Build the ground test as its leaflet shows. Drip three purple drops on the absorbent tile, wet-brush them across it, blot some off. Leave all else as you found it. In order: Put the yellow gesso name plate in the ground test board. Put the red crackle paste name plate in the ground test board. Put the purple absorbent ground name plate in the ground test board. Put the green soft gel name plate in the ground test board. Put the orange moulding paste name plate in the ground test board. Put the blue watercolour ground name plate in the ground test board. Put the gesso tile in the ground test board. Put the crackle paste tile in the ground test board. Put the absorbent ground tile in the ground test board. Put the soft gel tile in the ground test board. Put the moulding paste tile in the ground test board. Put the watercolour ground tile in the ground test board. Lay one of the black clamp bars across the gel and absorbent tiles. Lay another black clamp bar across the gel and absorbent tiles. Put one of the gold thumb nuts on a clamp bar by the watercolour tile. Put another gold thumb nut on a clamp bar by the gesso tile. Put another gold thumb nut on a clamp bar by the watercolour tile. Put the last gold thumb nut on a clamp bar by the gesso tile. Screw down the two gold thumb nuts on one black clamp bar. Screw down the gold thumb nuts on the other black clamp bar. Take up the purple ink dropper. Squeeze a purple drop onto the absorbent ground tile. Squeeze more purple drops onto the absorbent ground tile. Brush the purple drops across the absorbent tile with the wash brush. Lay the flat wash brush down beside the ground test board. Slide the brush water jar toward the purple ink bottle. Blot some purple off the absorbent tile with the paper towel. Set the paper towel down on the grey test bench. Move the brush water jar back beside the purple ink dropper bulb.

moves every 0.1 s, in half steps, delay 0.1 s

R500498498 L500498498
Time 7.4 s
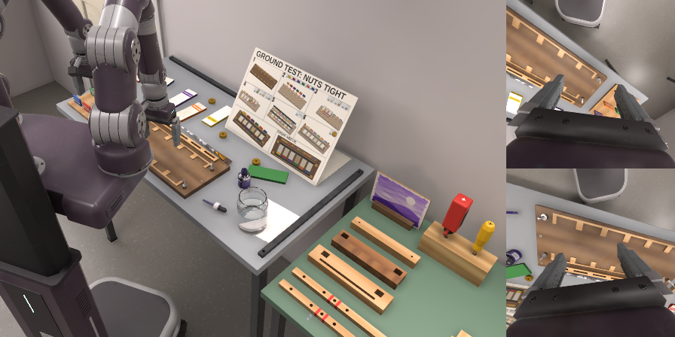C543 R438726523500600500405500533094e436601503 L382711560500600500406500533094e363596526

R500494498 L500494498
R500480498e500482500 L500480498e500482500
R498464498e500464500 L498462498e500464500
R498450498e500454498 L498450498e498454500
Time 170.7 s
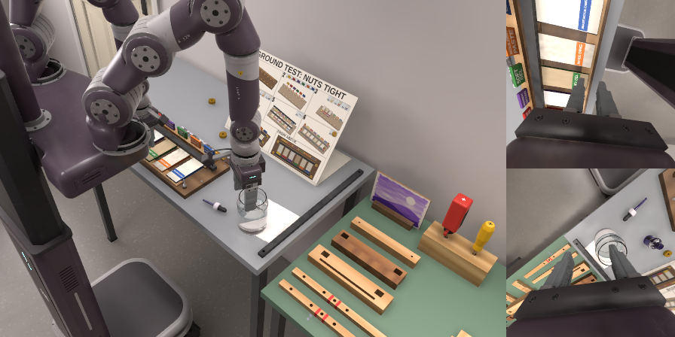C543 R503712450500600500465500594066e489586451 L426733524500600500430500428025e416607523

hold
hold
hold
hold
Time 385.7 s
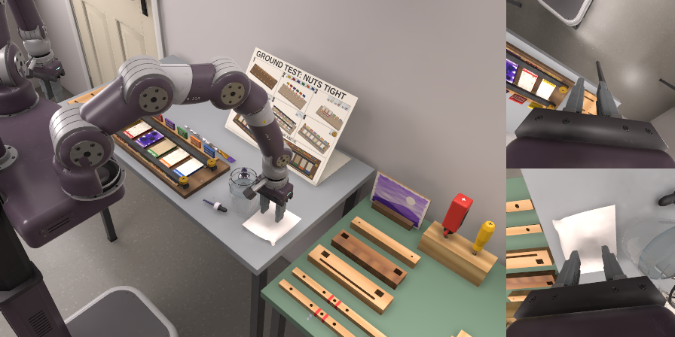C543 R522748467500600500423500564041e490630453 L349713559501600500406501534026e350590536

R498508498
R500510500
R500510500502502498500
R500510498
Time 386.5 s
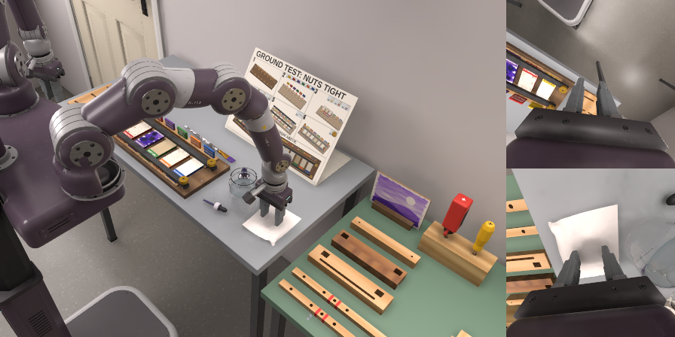C543 R522752467500600500423500564041e491634453 L349713559501600500406501534026e350590536

R500510500
R498510500
R498510498
R500510498
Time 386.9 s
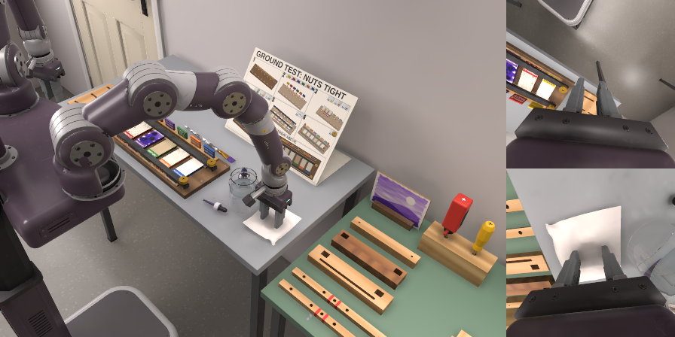C543 R522755467500600500423500564041e491636453 L349713559501600500406501534026e350590536

R498498498
hold
hold
hold
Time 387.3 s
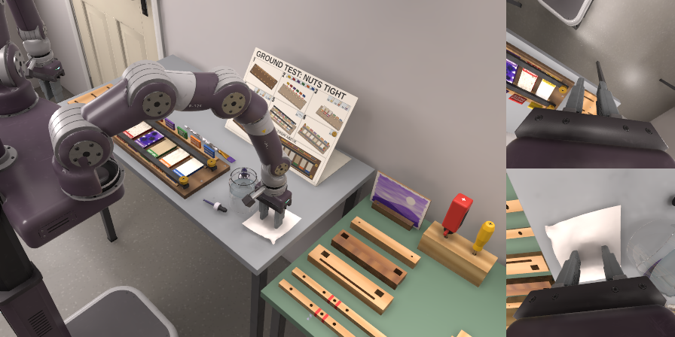C543 R522755467500600500423500564041e491636453 L349713559501600500406501534026e351590536

hold
hold
R500500498500500500490
R500500500500500500490
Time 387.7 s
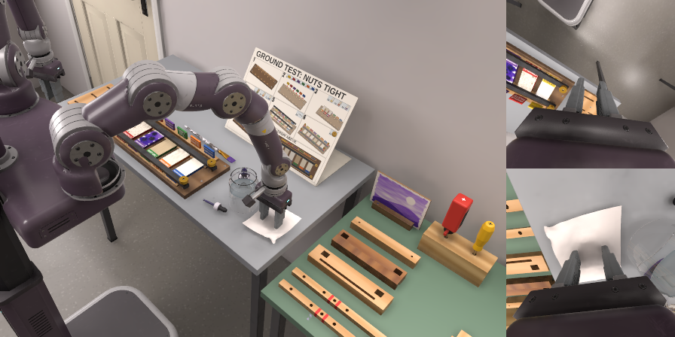C543 R522755467501600500423500564041e491636453 L349713559501600500406501534026e350590536

R500502500500500500490
R500502498500500500490
R498502498500500500490
R498500498500500500490
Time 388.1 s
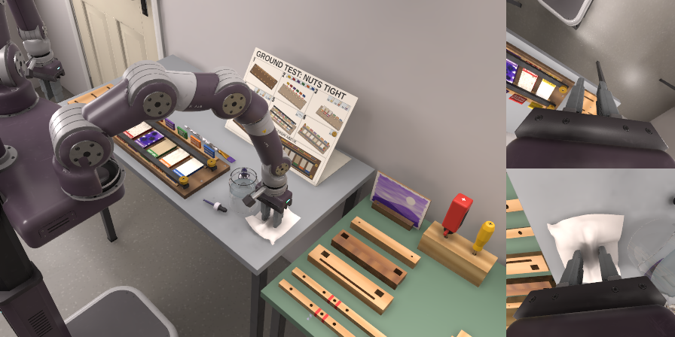C543 R522755467500600500423500564031e491636453 L349713559501600500406501534026e350590536

hold
R500502498500500500490
R500502498500500500490
R498502498500500500494
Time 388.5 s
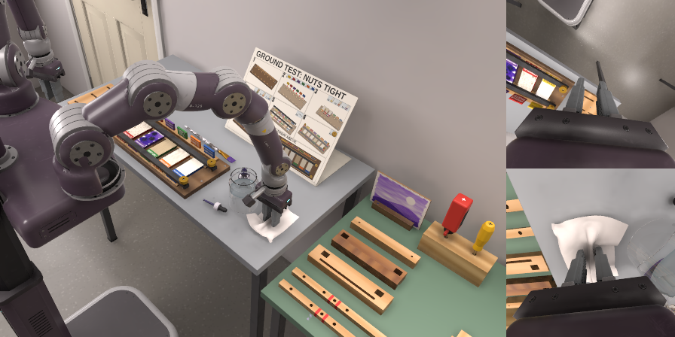C543 R522755467500600500423500564011e491636453 L349713559501600500406501534026e350590536

R498502498500500500494
hold
R498500498
hold
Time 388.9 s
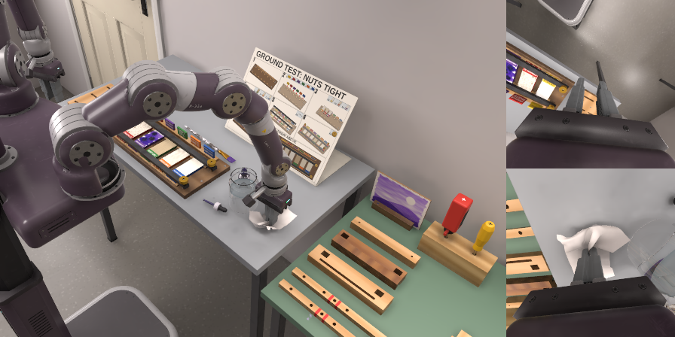C543 R522755467501600500423500564002e491636453 L349713559501600500406501534026e350590536

R500502498
hold
hold
hold
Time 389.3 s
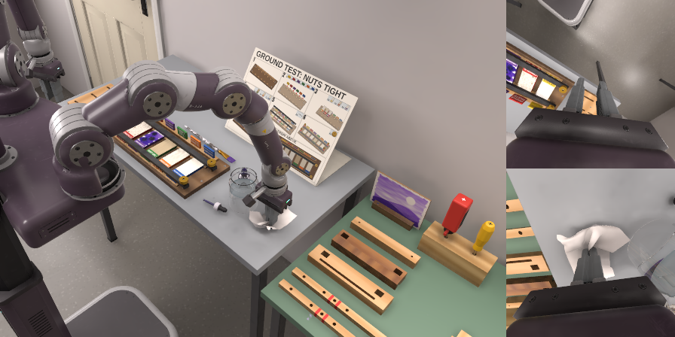C543 R522755467500600500423500564002e491636453 L349713559501600500406501534026e350590536

hold
R498500498
hold
hold
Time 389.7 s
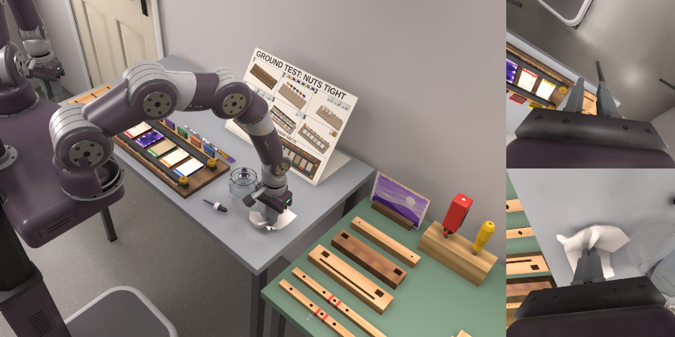C543 R522755467500600500423500564002e491636453 L349713559501600500406501534026e350590536

R500502498
hold
hold
hold
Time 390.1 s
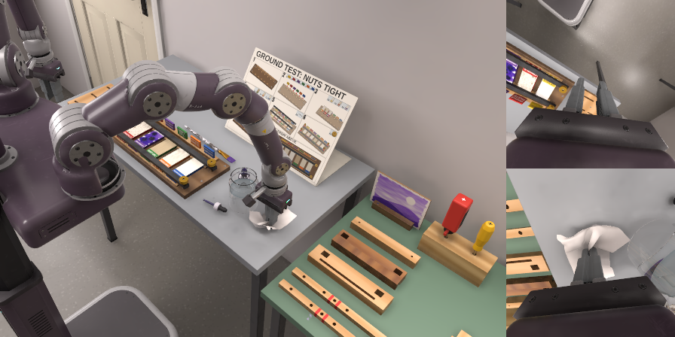C543 R522755467500600500423500564002e491636453 L349713559501600500406501534026e350590536

hold
R498500498
hold
hold
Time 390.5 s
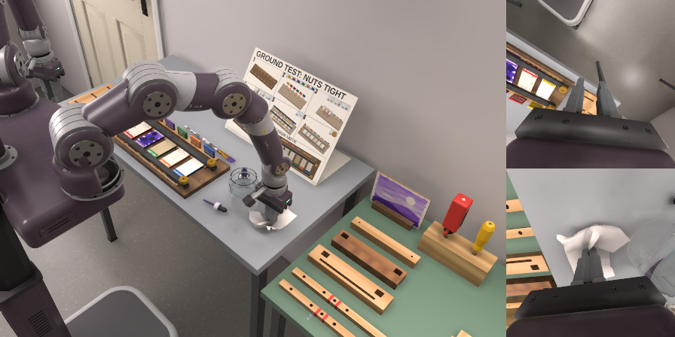C543 R522755467500600500423500564002e491636453 L349713559501600500406501534026e350590536

R500502500
hold
hold
R500500498
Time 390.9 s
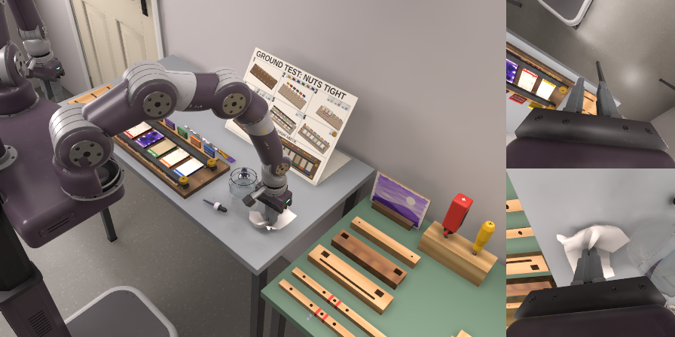C543 R522755467500600500423500564002e491636453 L349713559501600500406501534026e350590536

hold
hold
R498502498
hold
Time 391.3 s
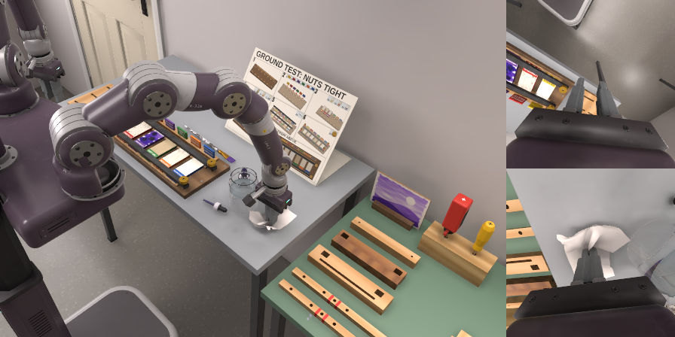C543 R522755467500600500423500564002e491636453 L349713559501600500406501534026e350590536

hold
R500500498
hold
R500502500
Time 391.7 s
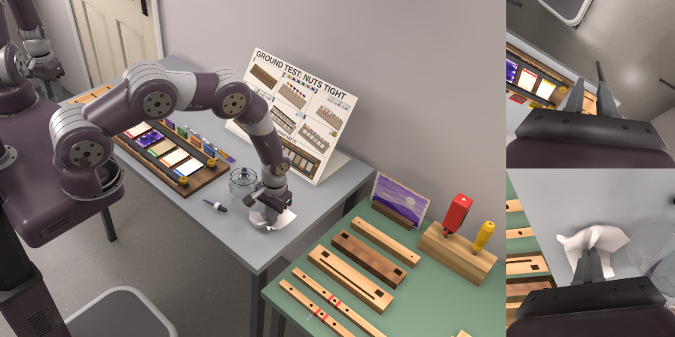C543 R522755467500600500423500564002e491636453 L349713559501600500406501534026e350590536

hold
hold
hold
hold
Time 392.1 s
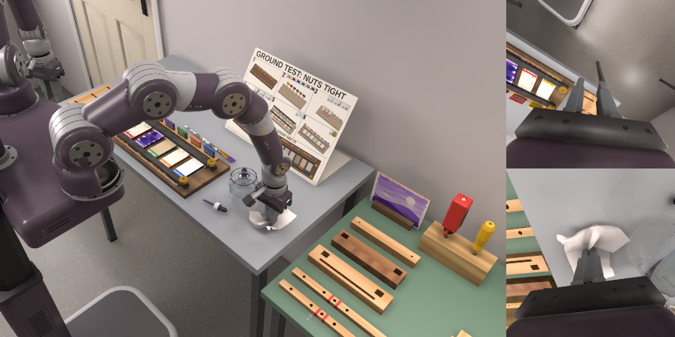C543 R522755467500600500423500564002e491636453 L349713559501600500406501534026e350590536

R498500498
hold
hold
R500502498
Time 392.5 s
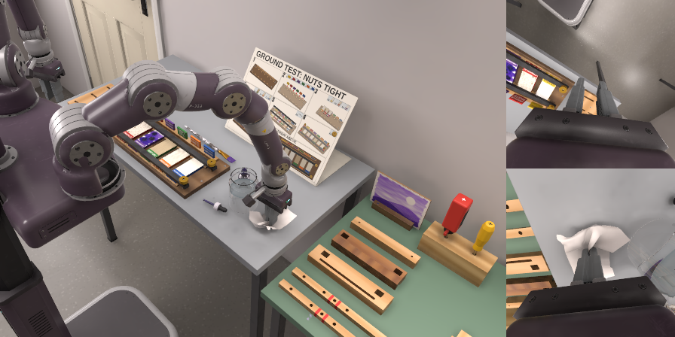C543 R522755467500600500423500564002e491636453 L349713559501600500406501534026e351590536

hold
hold
hold
R500478498
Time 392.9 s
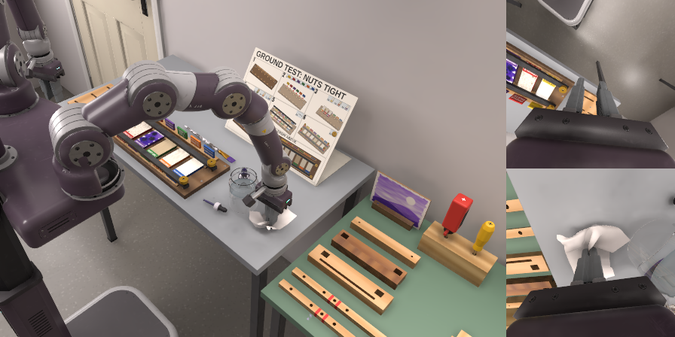C543 R522755467500600500423500564002e491636453 L349713559501600500406501534026e350590536

R498454498
R498424500
R496402502
R491384507
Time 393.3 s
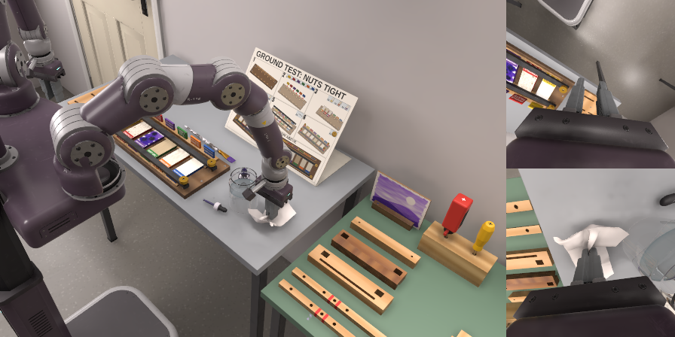C543 R522746467501600500423500564002e490628452 L349713559501600500406501534026e350590536

R483378515
R468382527500498502500
R454394542
R435422561500496502500
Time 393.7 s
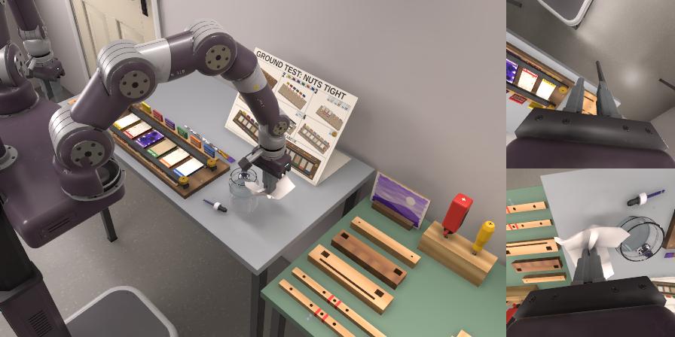C543 R518722470501600500423501564002e482607452 L349713559501600500406501534026e350590536

R419452575500494502500
R412486585500494502500
R408508586502494502500
R406522584502492502500
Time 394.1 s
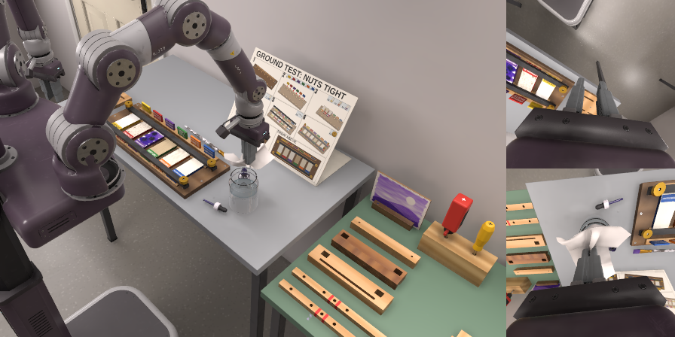C543 R503711486501600500421501561002e470597459 L349713559501600500406501534026e351590536

R405526582502492502500
R401526578502490502500
R399526574502488500500
R395524571502486500500
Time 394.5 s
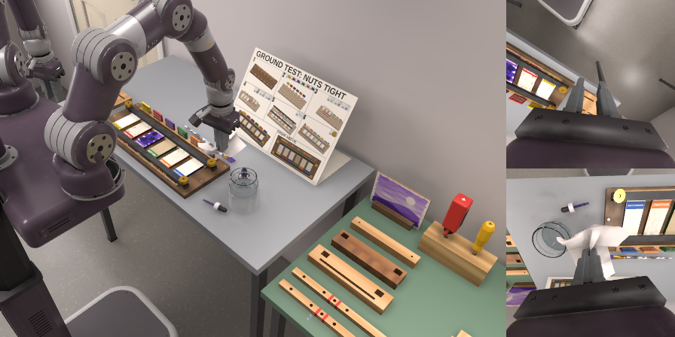C543 R483716504501600500417500556002e459601472 L349713559501600500406501534026e351590536

R394522569502484502500
R395516573502486502500
R399512576502488502500
R401506582502490502500
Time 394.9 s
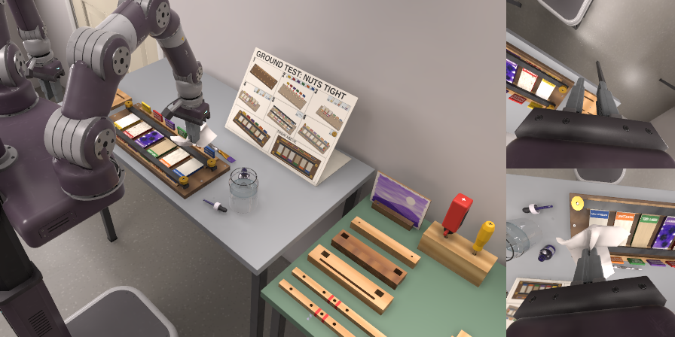C543 R461721519501600500412501548002e446606482 L349713559501600500406501534026e351590536

R404500584502492502500
R406496586
R408496588502496500500
R414510589
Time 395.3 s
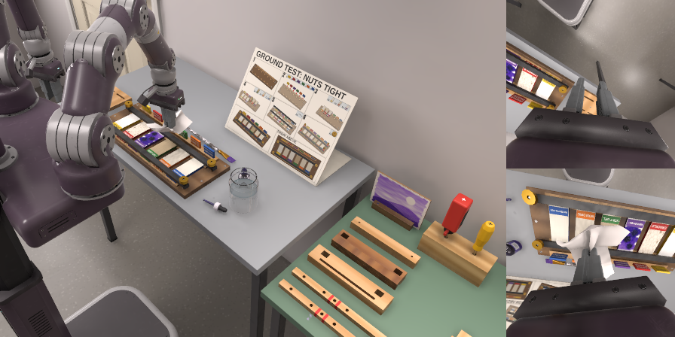C543 R439721540501600500410501543002e430615493 L349713559501600500406501534026e351590536

R421530581
R443556557
R469570533
R487564513
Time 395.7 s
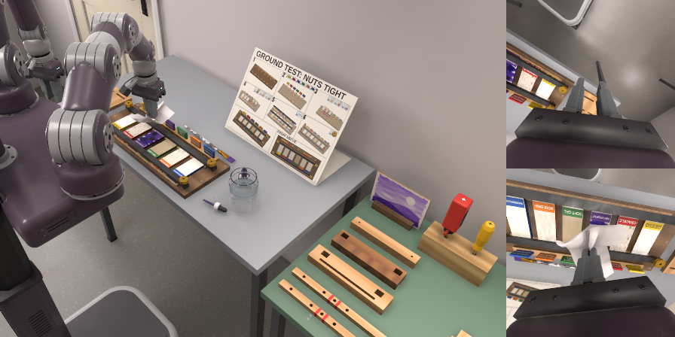C543 R426727554501600500409501542002e424628498 L349713559501600500406501534026e351590536

R496544502
R498522498
hold
R498500498
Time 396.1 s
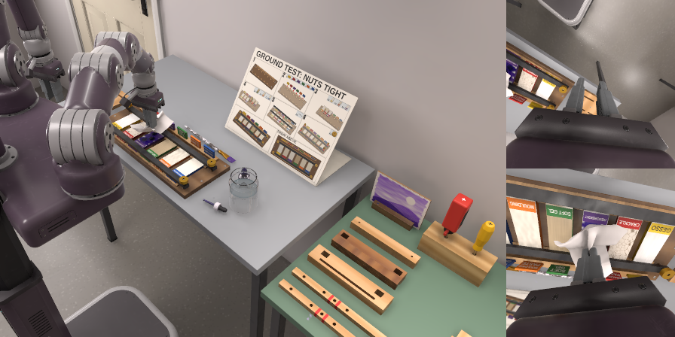C543 R424738556501600501409500542002e423639500 L349713559501600500406501534026e351590536

hold
hold
hold
hold
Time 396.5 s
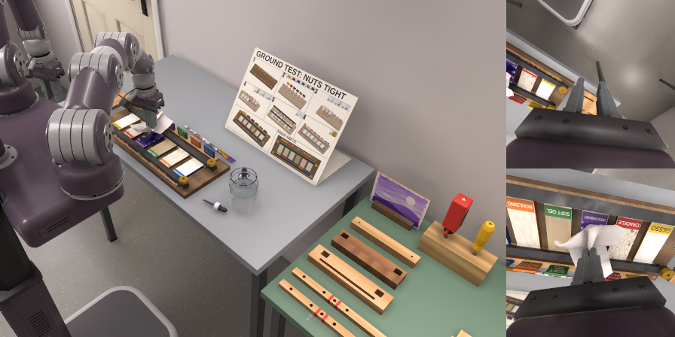C543 R424738556501600501409500542002e423639500 L349713559501600500406501534026e351590536

hold
hold
R502498498
hold
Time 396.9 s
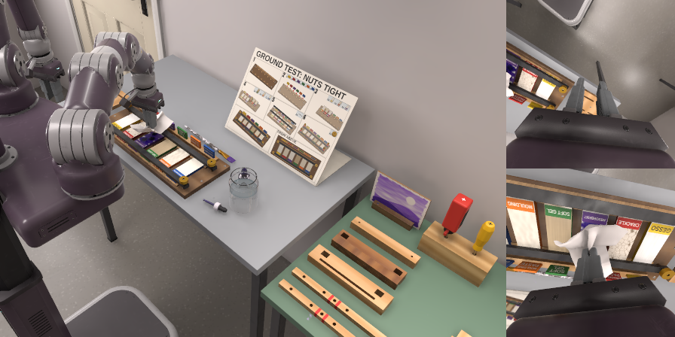C543 R424738556501600501409500542002e423639500 L349713559501600500406501534026e351590536

hold
R500498496
hold
R500500496 Le499496514
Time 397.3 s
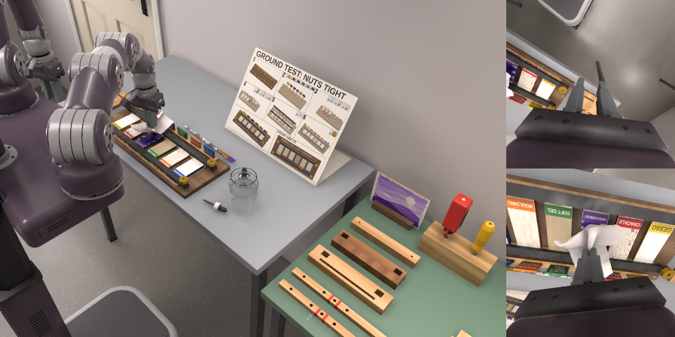C543 R424738556501600501409500542002e423639500 L349713559501600500406501534026e351590536

R500512496
R498526498500498502500
R498534496
R500524498
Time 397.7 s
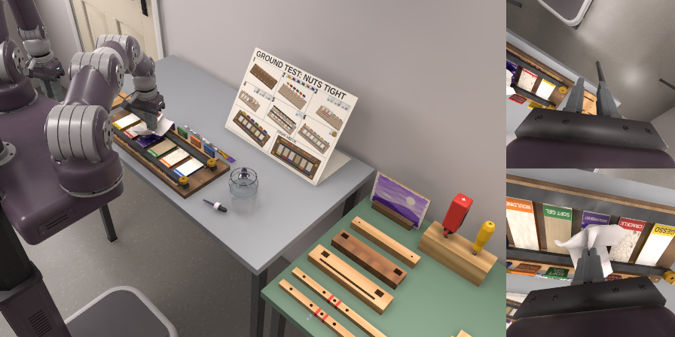C543 R424741556500600500409500541002e423642500 L349713559501600500406501534026e350589538

R500514496
hold
hold
hold
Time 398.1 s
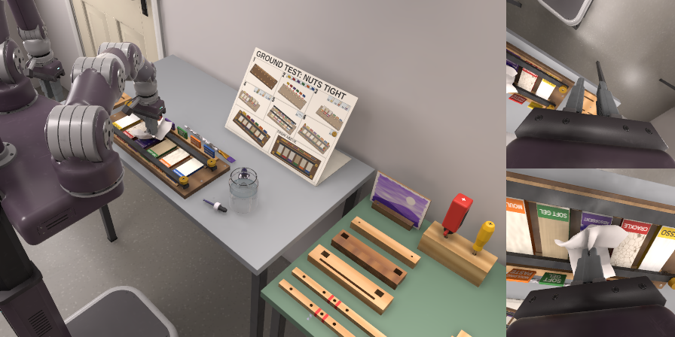C543 R424745556500600500409500541002e423646500 L349713559501600500406501534026e350589538

R500500498
R500504498
R500506496
R500506498
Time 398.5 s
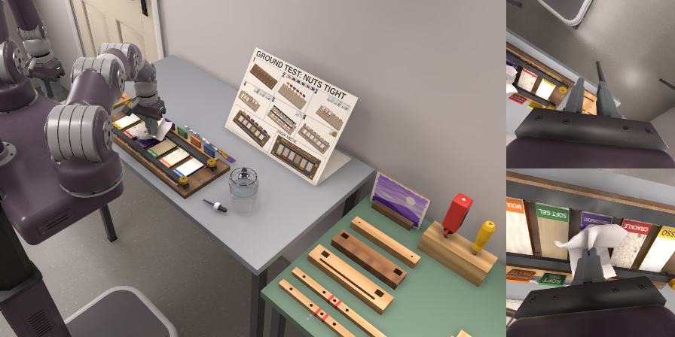C543 R424745556500600500409500541002e423646500 L349713559501600500406501534026e350589538

R500508498
R500508498
R500508498
R500508498
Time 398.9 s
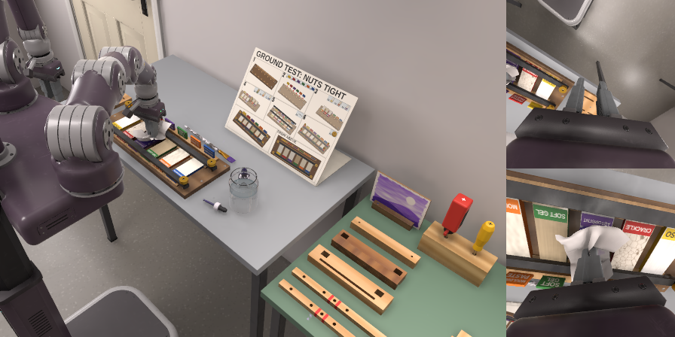C543 R424747556500600500409500541002e423649500 L349713559501600500406501534026e350589538

R500498496
hold
hold
hold
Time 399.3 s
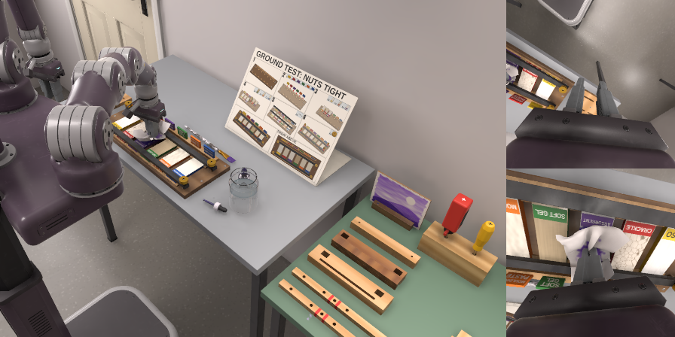C543 R424748556500600500409500541002e423649500 L349713559501600500406501534026e350589538

hold
hold
hold
R500500498
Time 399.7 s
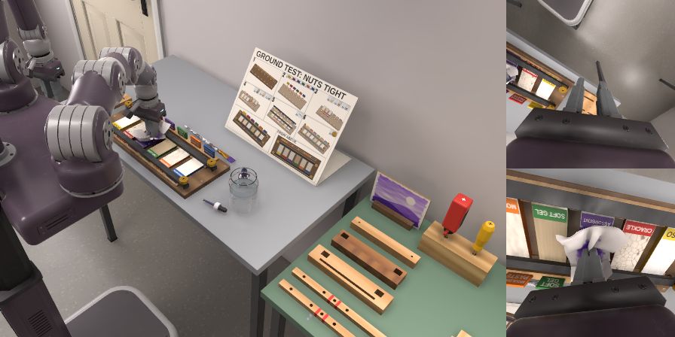C543 R424748556500600500409500541002e423649500 L349713559501600500406501534026e350589538

R500502498
hold
R500504496
hold
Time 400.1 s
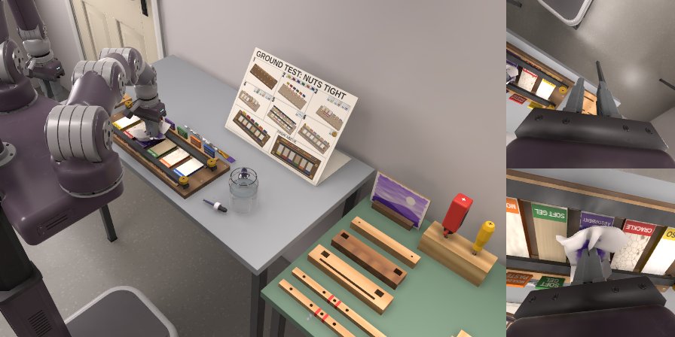C543 R424748556500600500409500541002e423649500 L349713559501600500406501534026e350589538

hold
hold
hold
hold
